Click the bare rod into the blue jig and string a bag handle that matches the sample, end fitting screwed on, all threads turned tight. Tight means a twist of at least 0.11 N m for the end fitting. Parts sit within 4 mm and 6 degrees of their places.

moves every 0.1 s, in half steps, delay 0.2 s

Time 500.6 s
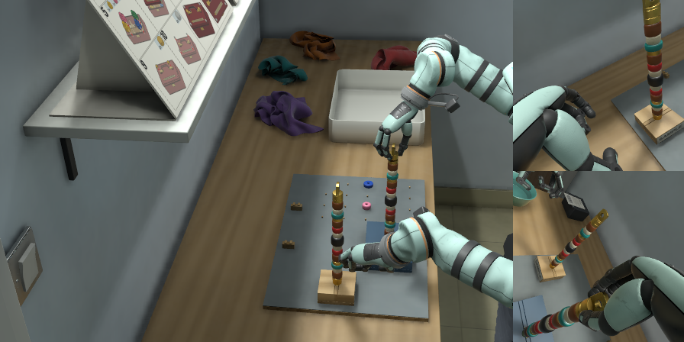C532 R562720611500600500405500468016t513524604i518552605m504553605e604695688 L540743541508591542598500482029t513489591i513432591m505463562e618711472

R500494502500578500500t502512497i499494499m500496499
R500494502500578500500i500494498e519446427
R502496502500578502500t501512497
R503496504500576502500t501510497i500495498
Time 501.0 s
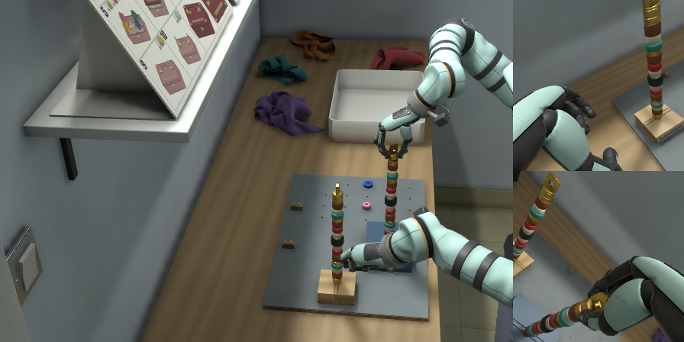C532 R562720611500600500406500534015t514525604i517552605m503553605e610677672 L540743541508591542598500482029t513489591i513432591m505463562e618711472

R503494504500562502500t500508498i500497499m500498499
R502494502500546502500t500507498i499498499
R502494502500526500500t500506498
Rt501506499
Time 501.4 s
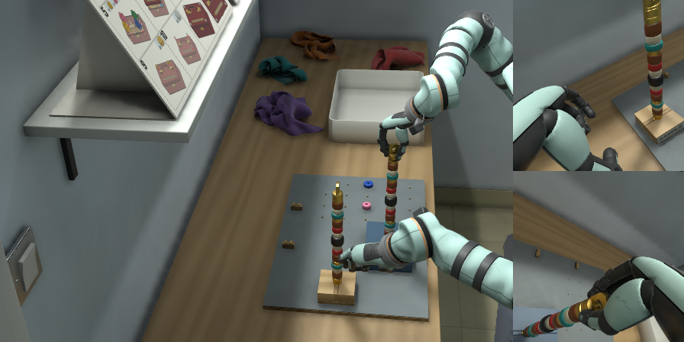C532 R562720611500600500432500573015t514525604i518552605m503553605e614670660 L540743541508591542598500482029t513489591i513432591m505463562e618711472

Rt501505499i500498500m500498499
Rt501508498i500497499m500497498
Rm500497499
Ri500496499
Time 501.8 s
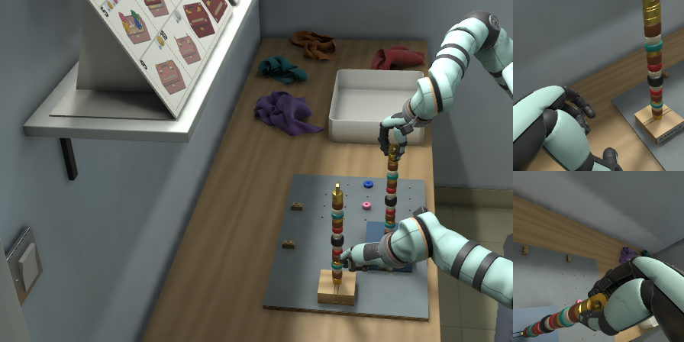C532 R562720611500600500441500581016t513524604i518553605m503553605e616668656 L540743541508591542598500482029t513489591i513432591m505463562e618711472

R503496504500494500500t501504499i500498500m500498500
R503496504500486500500t500499500i500500501m500499500
R502496502500462500500i500501500m500501500e478522545
R504498501500428500500t500498500i500502500m500502500
R504498501498404500500t500498500i500503499m500503499
